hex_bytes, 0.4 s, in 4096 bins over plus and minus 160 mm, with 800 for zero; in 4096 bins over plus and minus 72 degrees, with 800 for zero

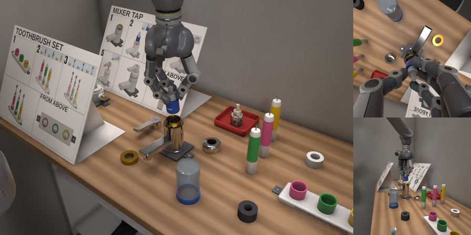R -22 425 748, 1 100 0, -97 1 24, 19, tips 0 -20 175, 30 6 177, 0 22 178, -30 5 177. Base. Camera 616, -1 56 83, 100 2 0

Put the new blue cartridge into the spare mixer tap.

7FE80F84D8008047D1F85800800800800800800800800800800800800800800800
